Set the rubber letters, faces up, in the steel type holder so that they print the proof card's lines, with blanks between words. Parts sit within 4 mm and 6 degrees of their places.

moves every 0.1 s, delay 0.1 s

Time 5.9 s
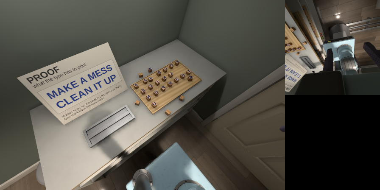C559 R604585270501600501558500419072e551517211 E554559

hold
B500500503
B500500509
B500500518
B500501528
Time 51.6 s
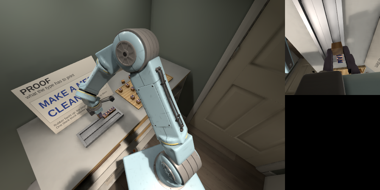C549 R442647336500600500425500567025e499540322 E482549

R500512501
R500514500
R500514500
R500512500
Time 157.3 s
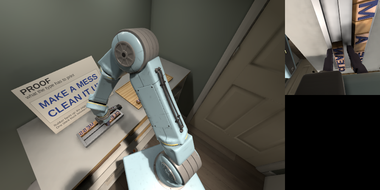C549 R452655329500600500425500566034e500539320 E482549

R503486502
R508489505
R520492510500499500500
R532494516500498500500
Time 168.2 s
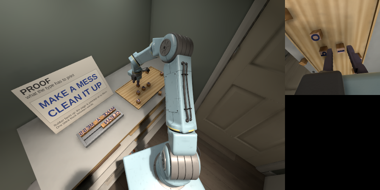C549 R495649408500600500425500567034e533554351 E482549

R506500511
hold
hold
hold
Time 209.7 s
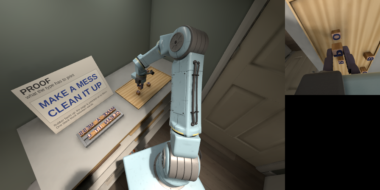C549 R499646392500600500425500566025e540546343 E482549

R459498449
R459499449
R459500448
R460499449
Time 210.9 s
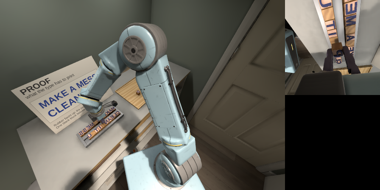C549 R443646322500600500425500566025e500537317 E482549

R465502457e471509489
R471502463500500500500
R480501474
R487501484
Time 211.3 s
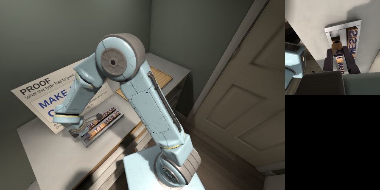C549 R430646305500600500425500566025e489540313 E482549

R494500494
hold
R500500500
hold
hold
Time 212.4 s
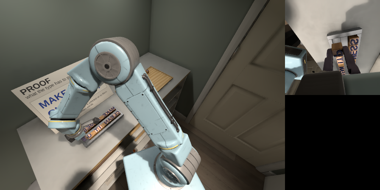C549 R429649304500600500425500566025e486542313 E482549

R500510500
R501507501
R501506501
R501507500
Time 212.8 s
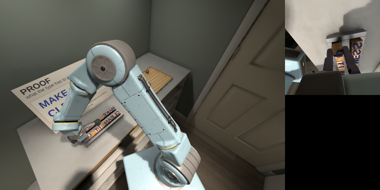C549 R429654304500600500425500566025e484544313 E482549

R500507500
R500507500
R500505500
R500504500
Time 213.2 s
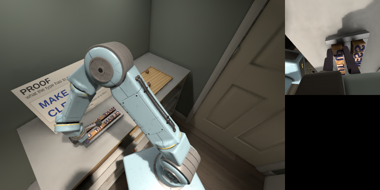C549 R429657304500600500425500566025e483545314 E482549

hold
hold
R500501500500500499510
R500501500500500499509
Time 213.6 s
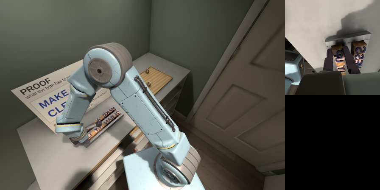C549 R429657304500600500425500566025e482545314 E482549

R500500500500500500500
hold
hold
R501497500
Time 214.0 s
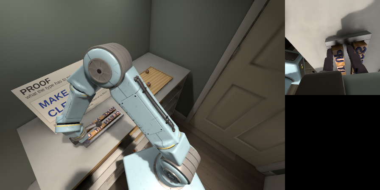C549 R429657304500600500425500566034e482545314 E482549

R501494499
R501488499
R500481500
R501463502500502500500
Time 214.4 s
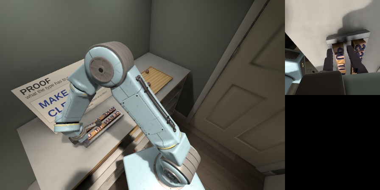C549 R430654304500600500425500566034e484544313 E482549

R501449504500506500516
R504451507500514500500
R508465511500521500500
R511478515500528500500
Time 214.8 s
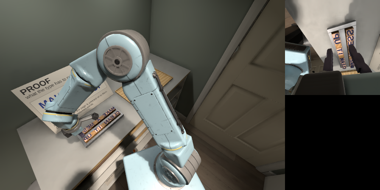C549 R431634306500600500436500577049e498534307 E482549

R512487517500534499500
R513495519500536499500
R513499519500536500500
R512500517500534500500
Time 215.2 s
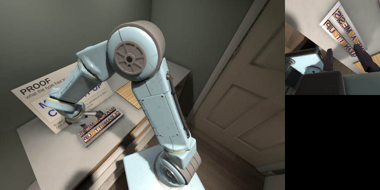C549 R437629314500600500482500598050e502531304 E482549

R510500515500530499500
R507500510500519499500
R504500506500509500500
hold
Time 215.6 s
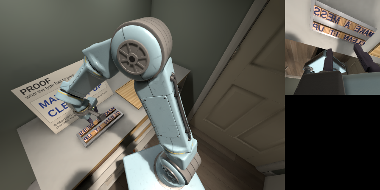C549 R441629319500600500519500598050e504530304 E482549

hold
hold
hold
hold
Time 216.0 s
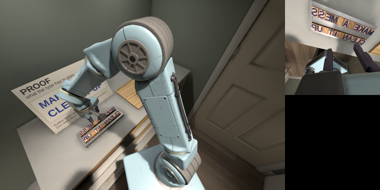C549 R441629320500600500520500598050e504530304 E482549

hold
hold
hold
hold
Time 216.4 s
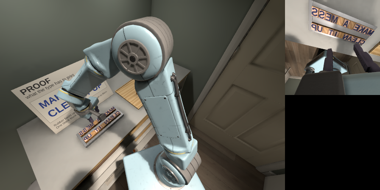C549 R441629320500600500520500598050e504530304 E482549

hold
hold
hold
hold
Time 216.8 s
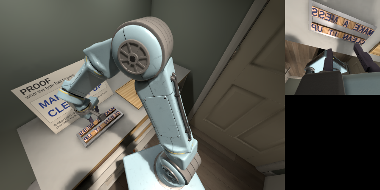C549 R441629320500600500520500598050e504530304 E482549

done
